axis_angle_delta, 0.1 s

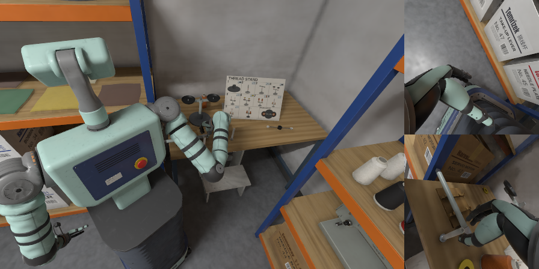R 53 -502 880, 1 0 -100, 100 -6 1, 29, tips 13 19 105, 20 60 105, 5 60 105. L 194 262 505, 7 -90 -43, -42 -42 81, 81, tips 13 10 103, 18 -89 104, 3 -89 105. Base. Camera -487 74 1657, 50 -51 -70, -67 -74 6

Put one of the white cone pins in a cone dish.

right position: 0.0 0.0 -0.2; gripper: 2.9; thumb: 0.0 0.1 0.0; index: 0.1 0.0 0.0; middle: 0.0 0.0 0.0
left position: 0.0 0.0 0.0; rotation: 0.45 0.89 0.04 0.1
base: 0.0 0.0 0.0
